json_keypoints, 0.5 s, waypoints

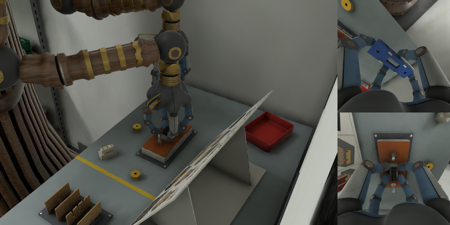R 425 -258 854, 0 0 -100, 0 100 0, 35, tips 0 -28 179, 27 1 179, 1 27 179, -27 -1 178. L 479 -30 911, 0 1 -100, -71 71 1, 43, tips 0 31 179, 78 0 179, 0 -31 179, -77 0 179. Base. Camera 246 -990 1485, 19 78 -60, 97 -22 2
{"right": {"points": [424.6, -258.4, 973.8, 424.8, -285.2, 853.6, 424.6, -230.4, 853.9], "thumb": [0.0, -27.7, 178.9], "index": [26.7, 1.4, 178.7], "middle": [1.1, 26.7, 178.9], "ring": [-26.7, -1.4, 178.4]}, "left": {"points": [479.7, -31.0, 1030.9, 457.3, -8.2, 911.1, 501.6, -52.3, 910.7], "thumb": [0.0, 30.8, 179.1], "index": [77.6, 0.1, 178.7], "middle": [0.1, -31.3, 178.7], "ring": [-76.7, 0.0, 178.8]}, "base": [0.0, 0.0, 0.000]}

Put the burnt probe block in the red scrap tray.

{"right": {"points": [424.6, -258.4, 1013.8, 424.8, -277.2, 893.7, 424.7, -238.4, 893.9], "thumb": [0.0, -20.0, 175.4], "index": [18.0, -1.7, 174.1], "middle": [-0.8, 17.3, 173.8], "ring": [-19.1, 0.6, 173.9]}, "left": {"points": [479.1, -30.3, 1032.4, 462.2, -13.9, 912.3, 496.0, -47.3, 912.4], "thumb": [0.0, 19.4, 174.5], "index": [61.6, 1.1, 177.8], "middle": [0.2, -16.6, 172.3], "ring": [-60.7, 3.0, 177.8]}, "base": [-0.2, -0.2, 0.000]}
